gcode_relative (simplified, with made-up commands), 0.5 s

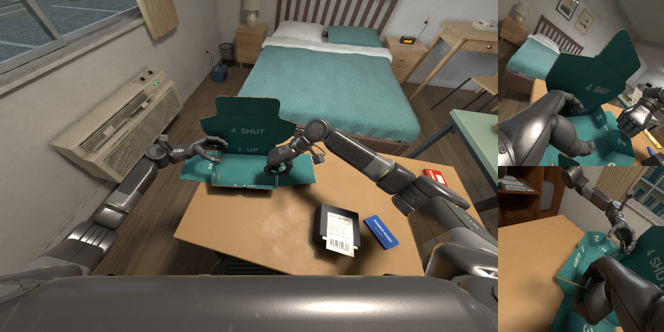R 406 -104 870, -16 1 -99, 2 100 1, 2, tips 17 34 106, 18 58 108, 6 43 74, -10 40 66, -21 39 59. L 487 109 911, -25 -93 -27, -96 27 -3, 64, tips 15 -7 124, 21 -86 125, 4 -86 125, -12 -87 121, -24 -84 109. Base. Head 0 54. Camera 72 0 1410, 57 0 -82, 0 -100 0

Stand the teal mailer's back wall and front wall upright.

T1 G91 G1 X0.3 Y0.0 Z0.3 A0.0 B0.0 C0.0 S0.0
T1 M100 (thumb) 0.8 15.4 -7.1
T1 M100 (index) 2.4 -14.0 -7.4
T1 M100 (middle) -0.7 -0.2 -2.7
T1 M100 (ring) 0.1 -0.2 -2.3
T1 M100 (little) -0.3 1.1 -2.0
T2 G91 G1 X0.0 Y0.0 Z0.0 A0.0 B0.0 C0.0 S64.1
T2 M100 (little) 2.5 1.8 1.0
